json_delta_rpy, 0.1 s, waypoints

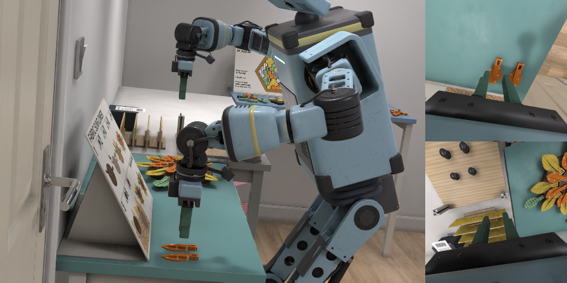R 404 -355 202, 0 0 -100, 1 100 0, 28. L 410 525 47, 1 -1 -100, 0 100 -1, 29. Base. Camera 513 1969 587, -10 -97 -22, -99 7 11

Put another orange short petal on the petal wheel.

{"right": {"position": {"x": 0.0, "y": -0.2, "z": 0.2}}, "left": {"position": {"x": 2.0, "y": -0.1, "z": -4.0}, "rotation": {"roll": 0.4, "pitch": -0.4, "yaw": -1.1}}}
